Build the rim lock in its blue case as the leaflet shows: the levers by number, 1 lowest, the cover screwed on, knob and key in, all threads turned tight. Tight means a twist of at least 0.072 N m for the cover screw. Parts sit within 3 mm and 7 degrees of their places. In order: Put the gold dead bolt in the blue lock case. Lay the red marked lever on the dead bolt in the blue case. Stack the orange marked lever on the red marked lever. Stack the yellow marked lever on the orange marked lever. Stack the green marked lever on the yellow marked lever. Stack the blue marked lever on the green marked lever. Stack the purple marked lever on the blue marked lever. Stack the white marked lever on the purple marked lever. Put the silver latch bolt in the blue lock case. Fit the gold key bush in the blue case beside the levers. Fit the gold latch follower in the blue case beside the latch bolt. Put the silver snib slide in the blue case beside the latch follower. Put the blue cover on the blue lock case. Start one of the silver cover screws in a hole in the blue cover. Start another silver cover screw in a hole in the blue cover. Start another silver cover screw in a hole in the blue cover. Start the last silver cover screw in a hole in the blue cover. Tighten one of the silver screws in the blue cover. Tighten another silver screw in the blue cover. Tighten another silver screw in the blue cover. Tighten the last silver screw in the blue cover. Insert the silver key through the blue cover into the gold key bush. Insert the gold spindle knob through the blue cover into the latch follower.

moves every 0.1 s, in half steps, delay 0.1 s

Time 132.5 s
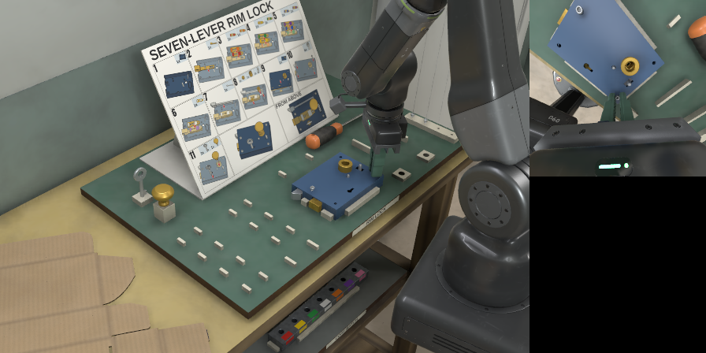C537 R559701522501600500524500597007e565557487

R498502498500620502500
R498502498500620500500
R498502498500620500500
R498502498502620500500
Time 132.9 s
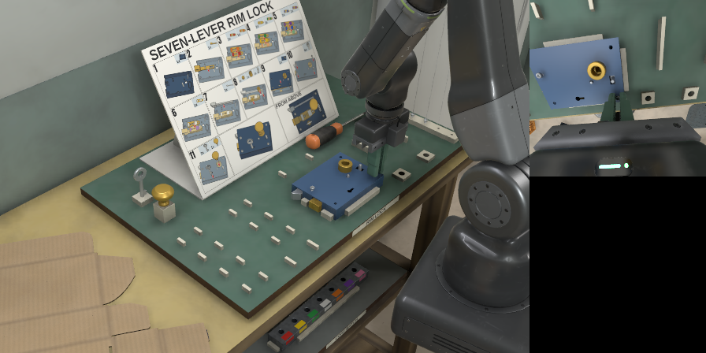C537 R559701522501600500590500543007e566557487

R498502498502622500500
R498502498500622502500
R498502498500620502500
R498502498500620500500
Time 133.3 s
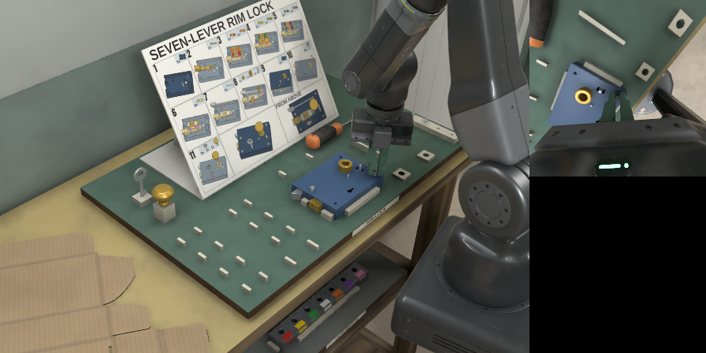C537 R559701522500600500590500456007e566557487

R498502498500620500500
R498502498502620500500
R498502498502622500500
R498502498500622502500
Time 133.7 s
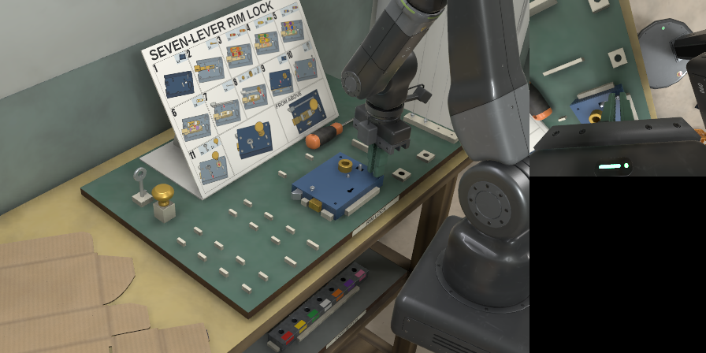C537 R559701522501600500532500405007e565557487

R498502498500620502500
R498502498502620500500
R498502498502612500500
R498502500500570500500
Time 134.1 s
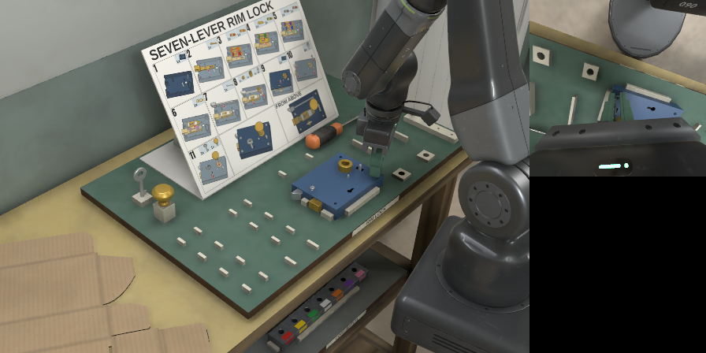C537 R559701522501600500443501418007e565557487

R498502500500526500500
hold
hold
R498502500500500502510
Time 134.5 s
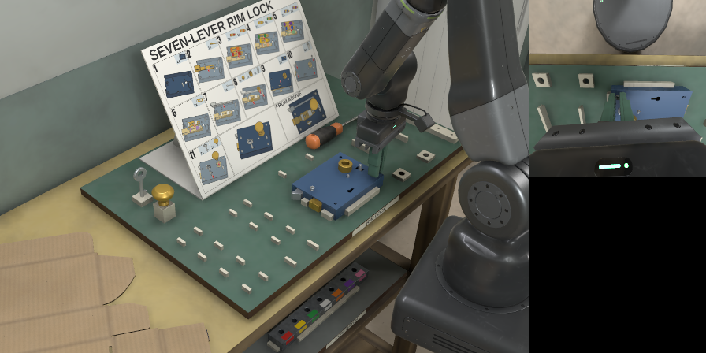C537 R559701522501600500439501421007e565557487

R498502500500500502507
hold
hold
hold
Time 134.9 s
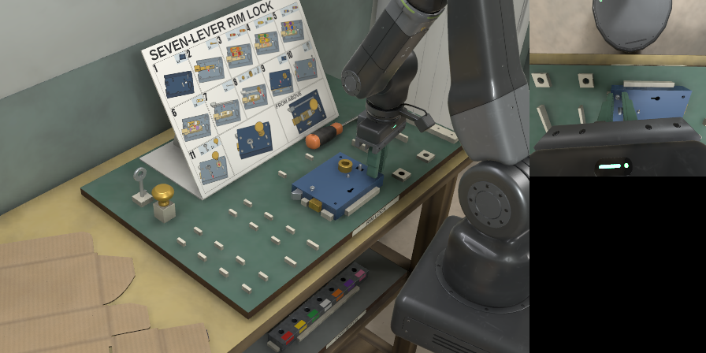C537 R559702522500600500439500421014e565557488

hold
R500496498
R500488498
R504480502500496500503
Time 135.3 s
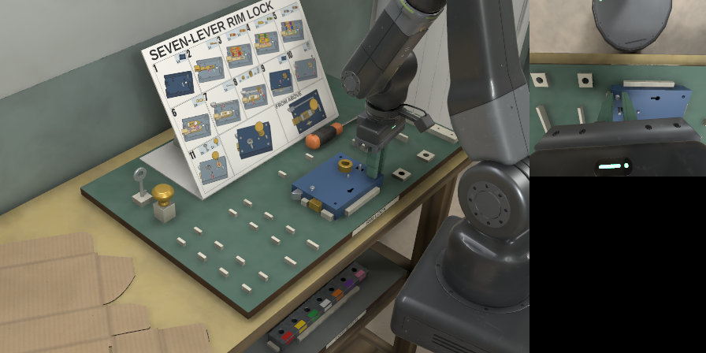C537 R559701522500600500439500421014e566557487

R514478520500472500500
R526478539500444500500
R538484555500422500500
R545492563500410500500
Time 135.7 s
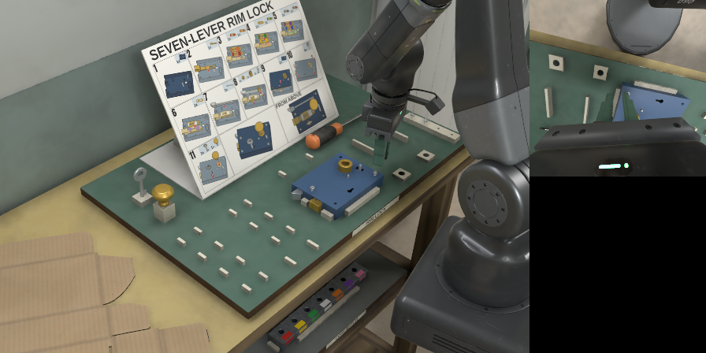C537 R564696529500600500471500404017e572555488

R547498568500406500500
R545500567500404498500
R545500567502402498500
R545500567502402500500
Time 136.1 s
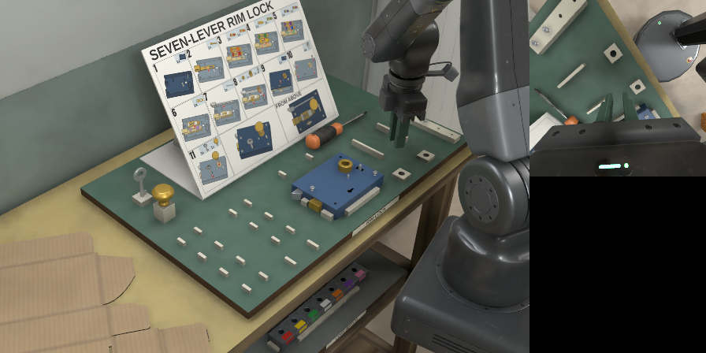C537 R575696546500600500550500413017e576558497

R547500568500404500500
R547500568500404500500
R545498567500402500500
R545500567500402500500
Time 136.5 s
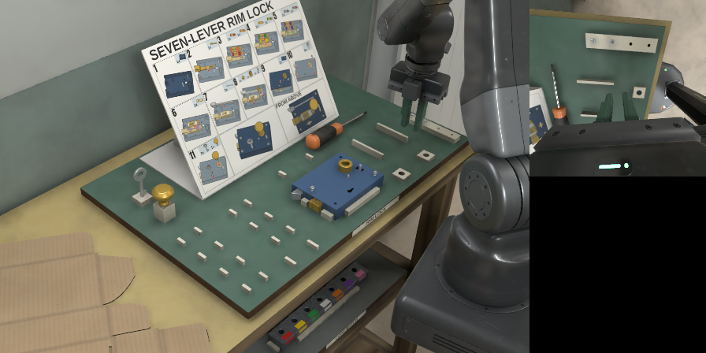C537 R586696561499600499595500468017e581562506

R545502567502404498500
R543504563502408498500
R533508548500428500500
R523512533500450500500
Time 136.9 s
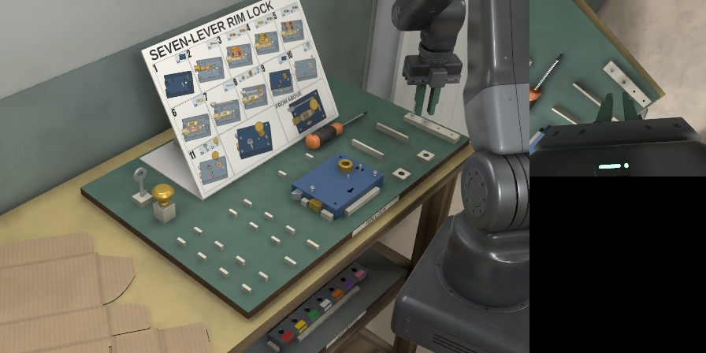C537 R593698573500600499597500523017e586568515

R512508515502474498500
hold
hold
R498498498500500500500
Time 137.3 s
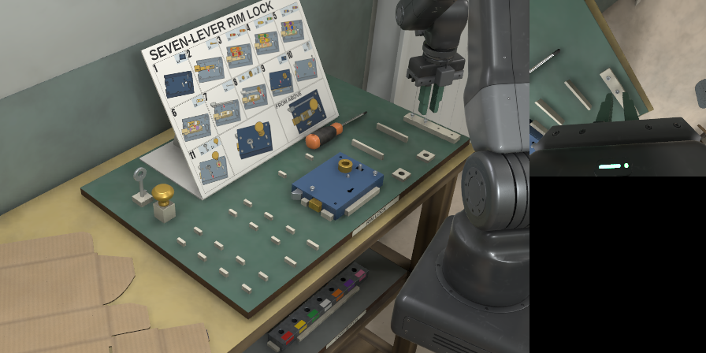C537 R595699575500600500594500534017e586569516

R500500498
hold
hold
hold
R498512498
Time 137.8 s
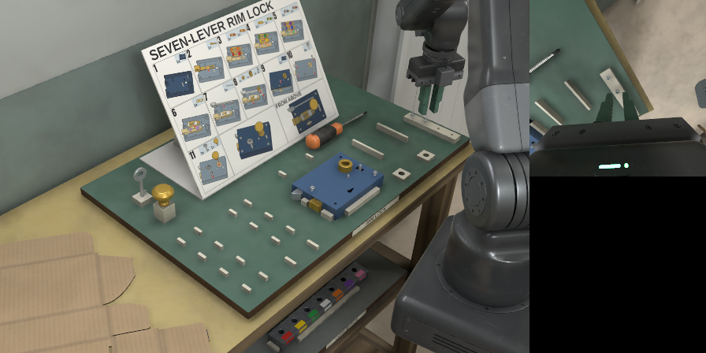C537 R595699575500600500594500534017e586569516

R498526500
R498528500
R500520500500500500483
R500510498
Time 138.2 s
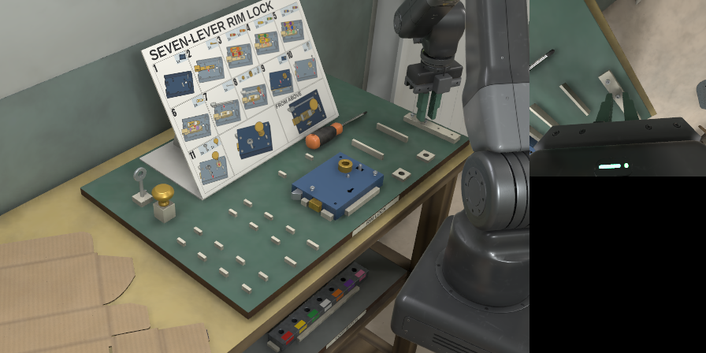C537 R595705575500600500594500534017e586572520

hold
hold
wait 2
R500494498
R500476498
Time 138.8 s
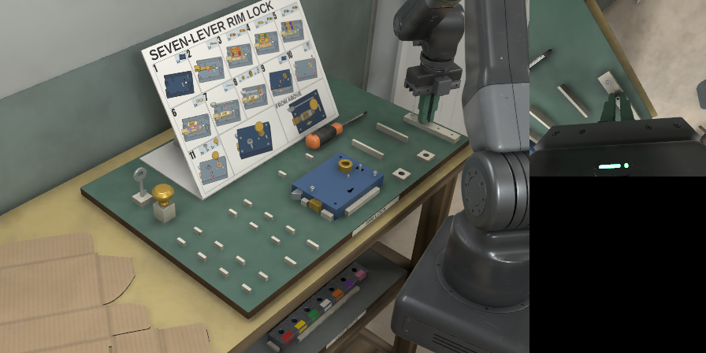C537 R595705575500600500594500534008e586572520

R497460494502494500500
R481458472500466500500
R465470450500434500500
R455482437500416500500
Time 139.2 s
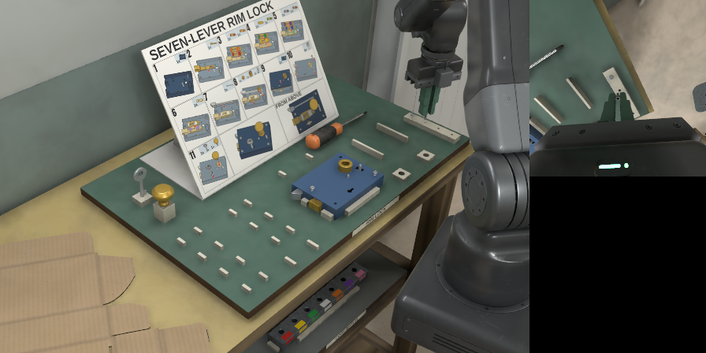C537 R591697570500600500582500557008e584566512

R451490430498408500500
R449494430498406500500
R449496430500406502500
R450498428500406502500
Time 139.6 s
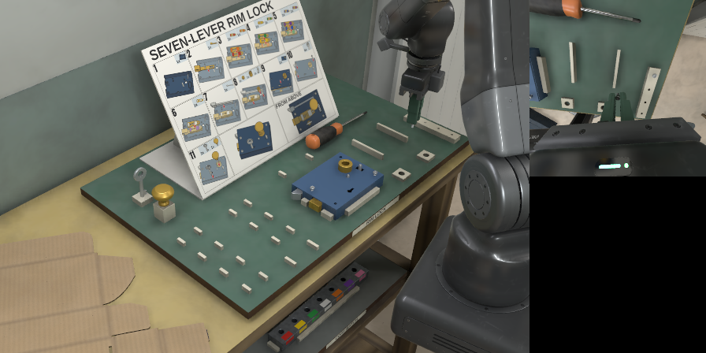C537 R581696557501600500535500594008e579561503

R450498428500406500500
R449498430500406500500
R449498430498406500500
R449496430498406500500
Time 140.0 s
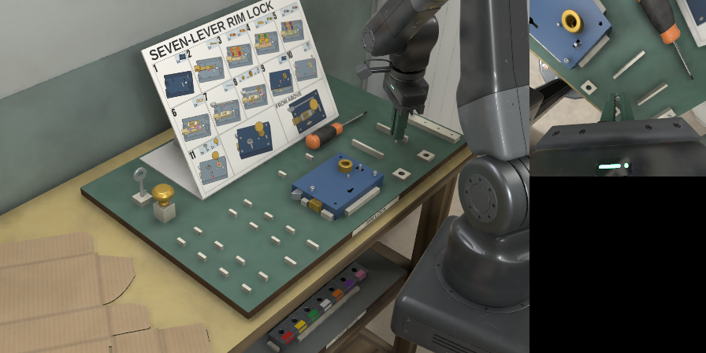C537 R569695541501600500457500590008e574557493

R449496430500406500500
R449496430500406502500
R451498430498406502500
R449498432498406502500
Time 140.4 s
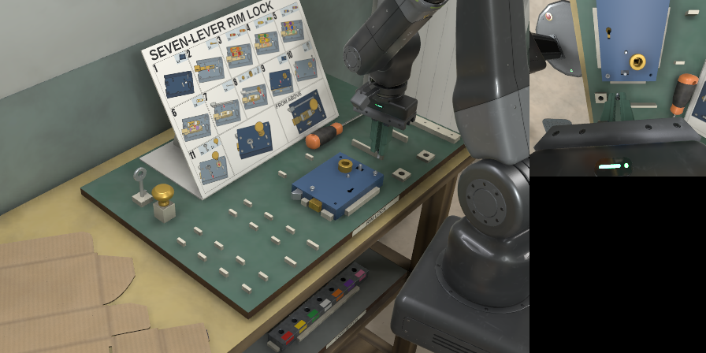C537 R559695528501600500412500548008e569555484

R449498430498406500500
R449498430500406500500
R449498430500406502500
R451500432498408502500
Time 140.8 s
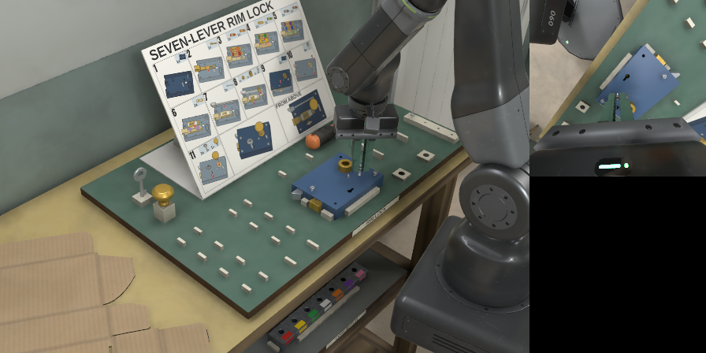C537 R548695513501600501402501478008e565553474

R453504434498412502500
R463508450498430502500
R475512467498454500500
R488508485498478500500
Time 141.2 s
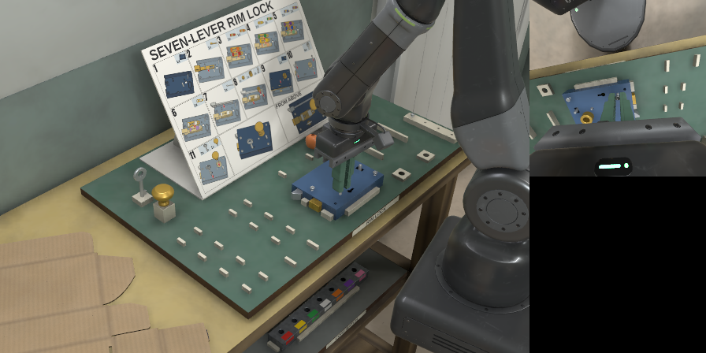C537 R538696500501600500433501426008e561553469

hold
R500500500
hold
hold
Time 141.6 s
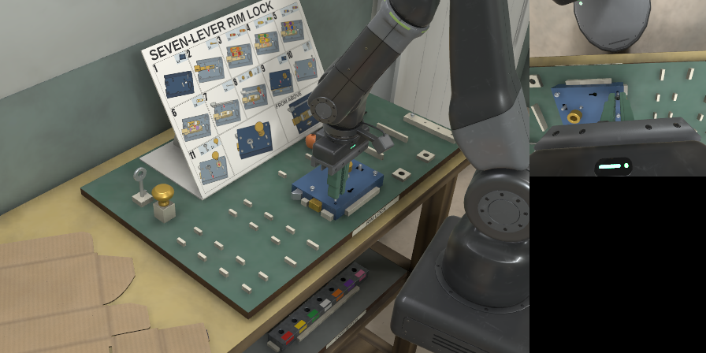C537 R538697499501600500435500424008e560554469

hold
hold
R502500500
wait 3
R502504498502500500500
R502508498
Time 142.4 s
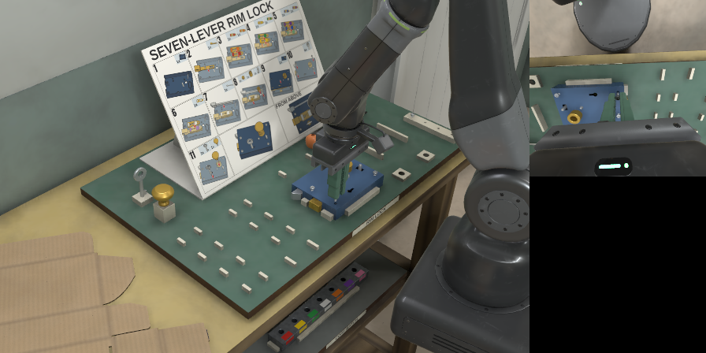C537 R538697499501600500435501424008e559554469

R500508498
R500506498
R502504500
R502502500
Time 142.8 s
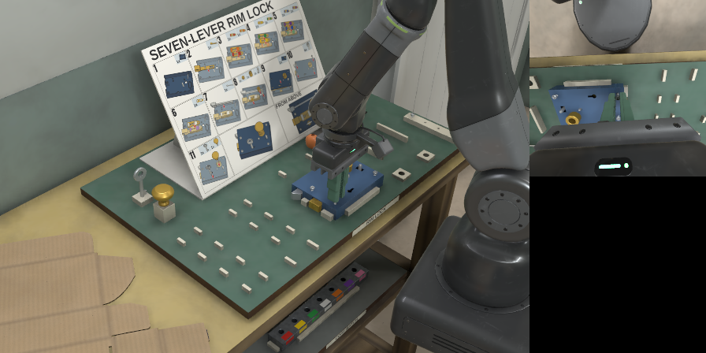C537 R538699499501600501435501424008e558555470

hold
R500500498502500500500
hold
hold
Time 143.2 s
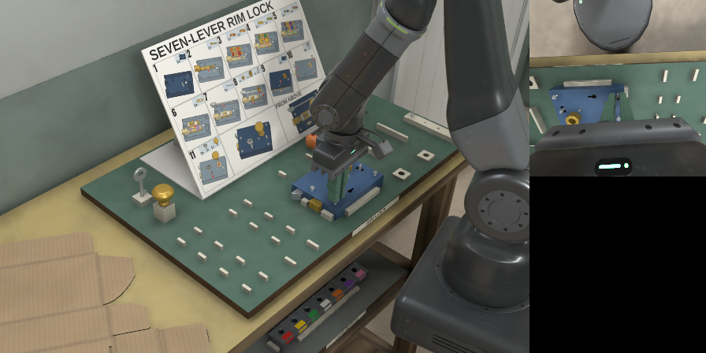C537 R538699499500600502435501424008e557555470

R502504500
R502508500
R500510500
R500510500500508500500
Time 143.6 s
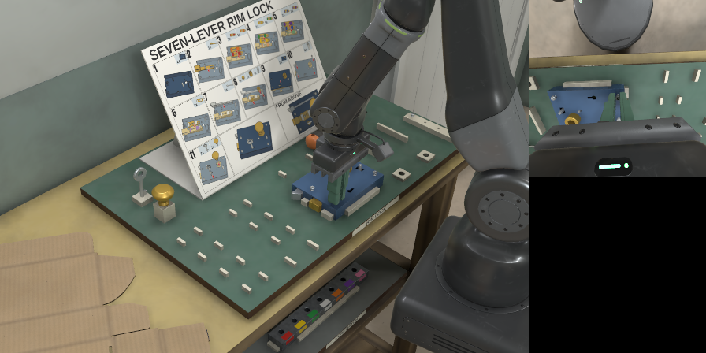C537 R538701499501600501434501425008e556556471

R500506500500548502500
R500502500500594502500
R500500500500616502500
R500500500500620502500
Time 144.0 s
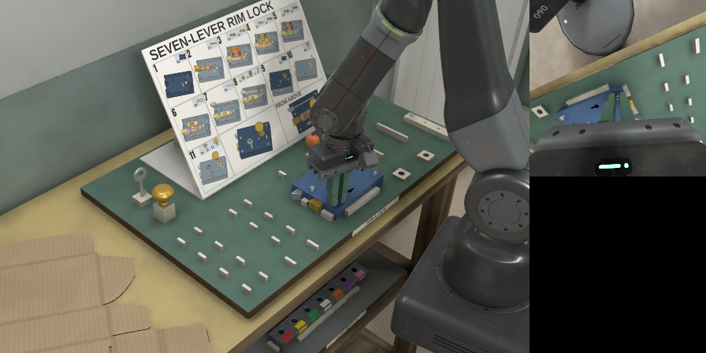C537 R538701499500600501401500484008e555556471

R500500500500620502500
R500500500500618500500
R500500500500618500500
R500500500500620502500
